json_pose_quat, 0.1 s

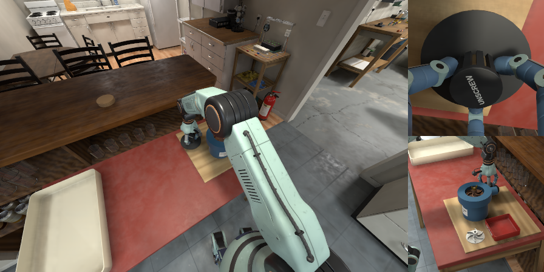R 568 215 73, 0 1 -100, -9 100 1, 42, tips 0 -29 146, 25 15 146, -25 14 146. Base. Camera 48 200 731, 62 -8 -78, -13 -99 0
{"arm": {"position": [0.568, 0.215, 0.073], "rotation": [0.002, 0.046, -0.999, -0.003], "gripper": 0.042, "thumb": [0.000, -0.029, 0.146], "index": [0.025, 0.015, 0.146], "middle": [-0.025, 0.014, 0.146]}, "base": [0.000, 0.000, 0.000]}

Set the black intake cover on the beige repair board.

{"arm": {"position": [0.568, 0.215, 0.050], "rotation": [0.000, 0.046, -0.999, -0.003], "gripper": 0.027, "thumb": [0.000, -0.004, 0.134], "index": [-0.006, -0.005, 0.127], "middle": [0.006, -0.003, 0.127]}}
